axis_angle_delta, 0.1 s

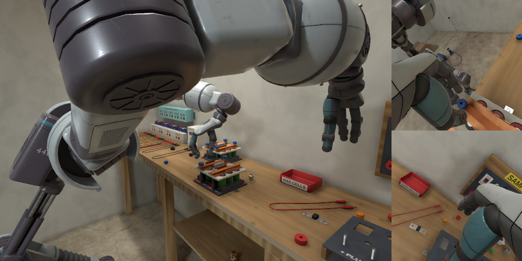R 583 -637 312, 0 0 -100, 100 0 0, 119, tips 21 -14 152, 30 130 154, 6 130 155. L 565 -102 159, 1 1 -100, 84 -55 1, 36, tips 21 -30 153, 33 -86 154, 9 -86 154. Base. Camera -54 -834 464, 60 77 -20, 78 -62 -3

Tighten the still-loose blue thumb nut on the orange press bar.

right position: 0.0 0.0 0.0; rotation: -0.48 0.76 -0.43 0.1; index: 0.0 0.0 0.0; middle: 0.0 0.0 0.0
left position: 1.0 0.0 1.3; rotation: -0.01 0.02 1.00 21.0; gripper: 3.6; thumb: 0.0 0.0 0.0; index: 0.0 0.0 0.0; middle: 0.0 0.0 0.0
base: 0.0 0.0 0.0
